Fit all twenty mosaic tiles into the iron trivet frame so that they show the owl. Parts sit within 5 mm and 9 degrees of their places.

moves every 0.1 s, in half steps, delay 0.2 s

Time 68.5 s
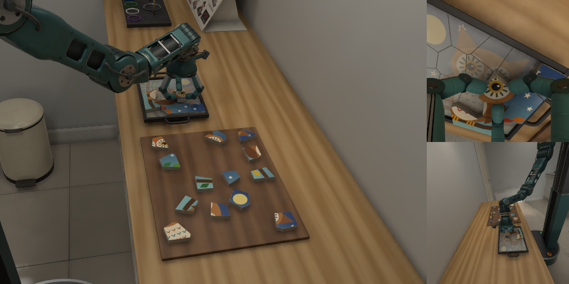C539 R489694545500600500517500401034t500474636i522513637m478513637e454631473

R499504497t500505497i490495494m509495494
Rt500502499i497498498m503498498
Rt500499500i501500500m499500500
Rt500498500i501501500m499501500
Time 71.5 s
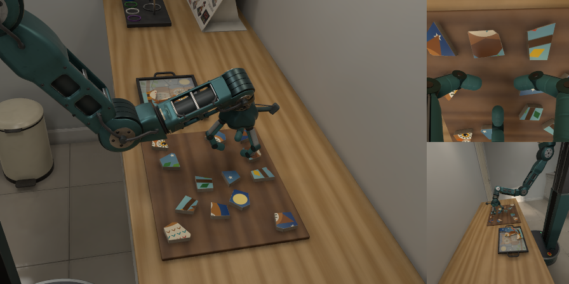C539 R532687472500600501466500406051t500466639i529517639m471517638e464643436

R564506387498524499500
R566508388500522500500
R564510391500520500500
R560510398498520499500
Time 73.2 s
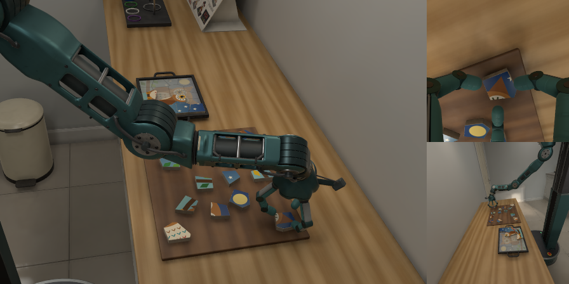C539 R558694427500600500440500420051t500466639i529517639m471517638e482629418

R500516500t500504498i498499498m502499498
R500512500t500506498i496498498m504498498
hold
R500504500t500500499i498499500m502499500
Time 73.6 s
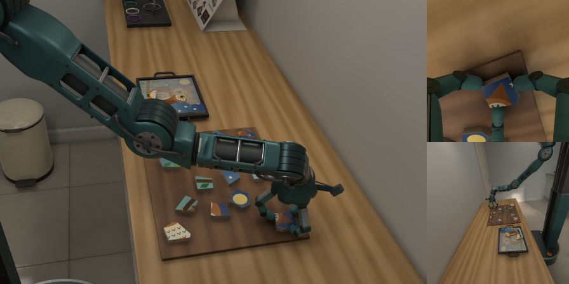C539 R558698427500600500439500421048t500469638i528516638m472516637e483629418

Rt500503498i494497497m507496497
Rt500507497i490494495m511494495
Ri489494494m512493494
R500500500t500508497i490494495
R499492502
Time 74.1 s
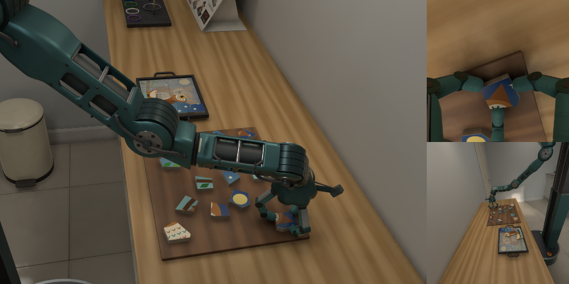C539 R558698427500600500439500421046t500469637i527515637m473516637e483628418

R500480500
R500454500
R500436500
R500436500
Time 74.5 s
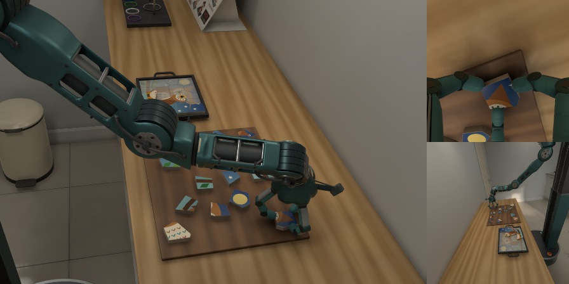C539 R558696427500600500439500421045t500469637i526515636m473516637e482630418

R498450499
R500472500
hold
hold
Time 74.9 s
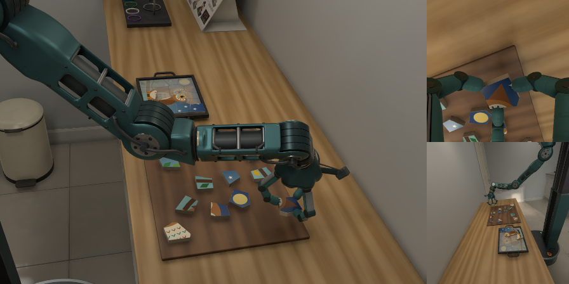C539 R558684427500600500439500421045t500469637i526515636m473516637e481630418

hold
B499500500
B493500500
B482500499
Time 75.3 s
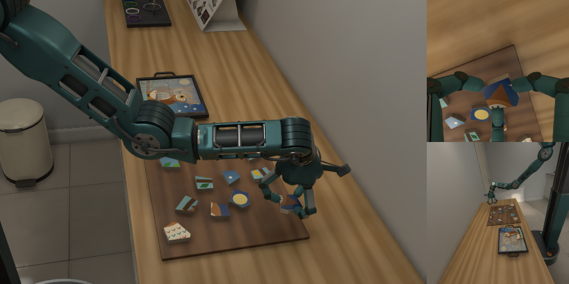C539 R558683427500600500439500421045t500469637i526515636m473516637e481630418

B469500498
B458500497
B448500497
B440500497
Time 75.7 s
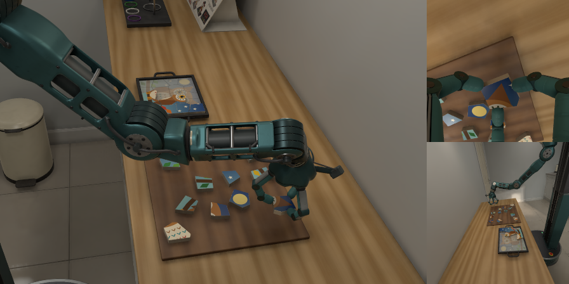C539 R550684426499600500439499421045t500469637i526515636m473516637e470630417

B436500497
B434500496
Rt500508496i491495497m511493495 B435500496
B438500496
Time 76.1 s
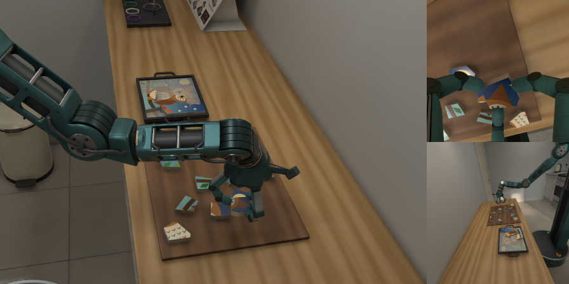C539 R524683422500600500438500421045t500469637i526515636m473516637e444630414

B445500497
B454500497
B465500498
B477500499
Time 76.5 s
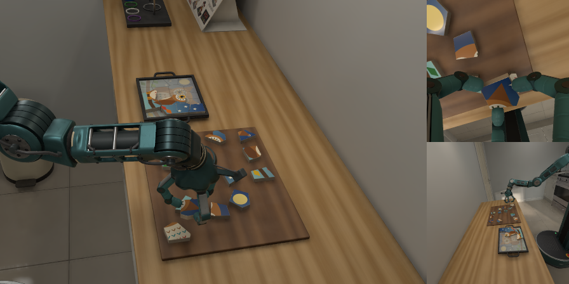C539 R498683419500600500438500422045t500469637i526515637m473516637e420630411

hold
Ri491494496m511492495 B499500504
Rm511492495 B501500513
Rm511492495 B501500524
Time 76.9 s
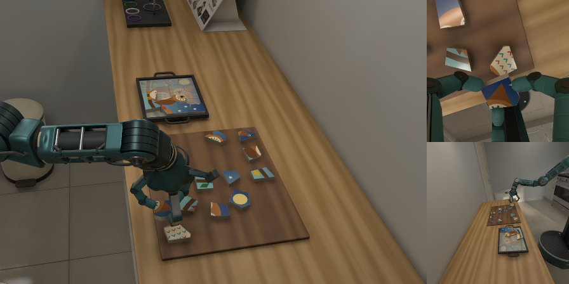C539 R490683417500600500437500422045t500469637i526515637m473516637e414630410

Rm511492494 B501500534
R495496504m511492494 B501500542
Rm511492494 B500500550
R501500503500498500500m511492494 B501500558
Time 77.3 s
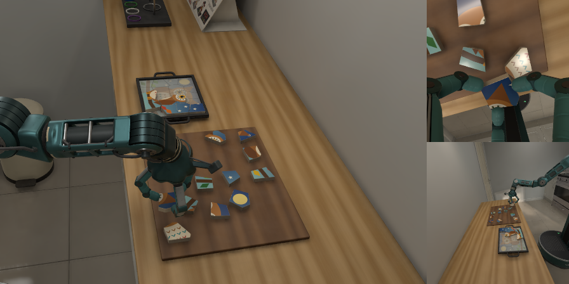C539 R490683429500600500443500418045t500469637i526515637m473516637e415630418

Rm510492494 B502500564
Rm510492494 B502500571
R499500502m510492494 B502500575
Rm510492494 B502500579
